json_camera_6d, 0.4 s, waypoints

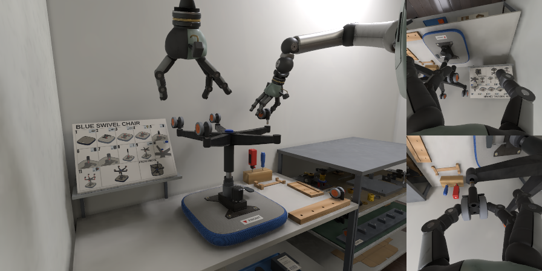R 323 -125 1114, -20 84 50, -89 6 -45, 42, tips 0 -31 145, 23 77 145, 0 29 146, -23 80 145. L -45 -104 537, -6 86 51, -97 7 -24, 86, tips 0 52 145, 23 -103 129, 0 -51 147, -23 -103 129. Base. Camera 568, -2 -99 -17
{"right": {"position": [0.323, -0.125, 1.114], "rotation": [0.410, 0.540, -0.735, -0.890, 0.059, -0.453], "gripper": 0.042, "thumb": [0.000, -0.031, 0.145], "index": [0.023, 0.077, 0.145], "middle": [0.000, 0.029, 0.146], "ring": [-0.023, 0.080, 0.145]}, "left": {"position": [-0.045, -0.104, 0.537], "rotation": [0.247, 0.508, -0.825, -0.967, 0.074, -0.244], "gripper": 0.086, "thumb": [0.000, 0.052, 0.145], "index": [0.023, -0.103, 0.129], "middle": [0.000, -0.051, 0.147], "ring": [-0.023, -0.103, 0.129]}, "base": [0.000, 0.000, 0.000]}

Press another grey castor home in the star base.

{"right": {"position": [0.323, -0.116, 1.115], "rotation": [0.409, 0.542, -0.734, -0.889, 0.056, -0.454], "gripper": 0.027, "thumb": [0.000, -0.004, 0.136], "index": [0.023, 0.077, 0.145], "middle": [0.000, -0.010, 0.130], "ring": [-0.023, 0.080, 0.145]}, "left": {"position": [-0.045, -0.103, 0.537], "rotation": [0.246, 0.510, -0.824, -0.967, 0.071, -0.244], "gripper": 0.085, "thumb": [0.000, 0.052, 0.145], "index": [0.023, -0.103, 0.129], "middle": [0.000, -0.051, 0.147], "ring": [-0.023, -0.103, 0.129]}, "base": [0.001, 0.000, 0.000]}
